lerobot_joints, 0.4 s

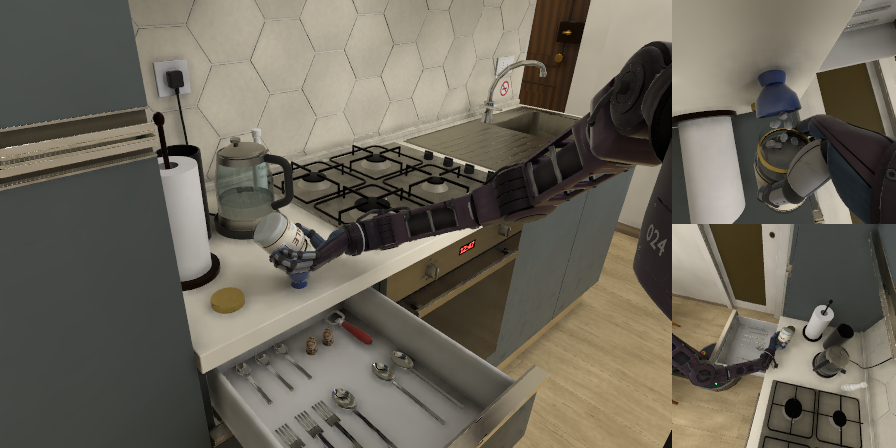R joints 7 47 -16 62 -12 43 -71, 539 -388 987, 94 -6 35, 24 83 -50, 63, tips 15 3 104, 18 77 105, 3 79 105, -11 77 102, -23 70 92. Torso joints 808. Camera 380 349 1422, 7 -88 -47, -100 -8 0
{"j1.pos": 6.9, "j2.pos": 46.7, "j3.pos": -15.9, "j4.pos": 61.8, "j5.pos": -12.3, "j6.pos": 42.8, "j7.pos": -71.3, "grip.pos": 78, "thumb_x.pos": 14.7, "thumb_y.pos": 2.7, "thumb_z.pos": 104.1, "index_x.pos": 17.6, "index_y.pos": 77.0, "index_z.pos": 104.7, "middle_x.pos": 3.2, "middle_y.pos": 79.0, "middle_z.pos": 105.1, "ring_x.pos": -10.6, "ring_y.pos": 77.3, "ring_z.pos": 101.9, "little_x.pos": -22.7, "little_y.pos": 70.3, "little_z.pos": 91.5, "t1.pos": 808.4}

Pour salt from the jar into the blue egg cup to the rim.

{"j1.pos": 7.8, "j2.pos": 46.6, "j3.pos": -16.3, "j4.pos": 60.5, "j5.pos": -12.5, "j6.pos": 43.6, "j7.pos": -71.1, "grip.pos": 59, "thumb_x.pos": 13.7, "thumb_y.pos": 27.4, "thumb_z.pos": 102.2, "index_x.pos": 17.3, "index_y.pos": 62.5, "index_z.pos": 104.8, "middle_x.pos": 3.3, "middle_y.pos": 68.5, "middle_z.pos": 104.2, "ring_x.pos": -10.3, "ring_y.pos": 73.5, "ring_z.pos": 102.0, "little_x.pos": -22.7, "little_y.pos": 70.4, "little_z.pos": 91.5, "t1.pos": 808.4}
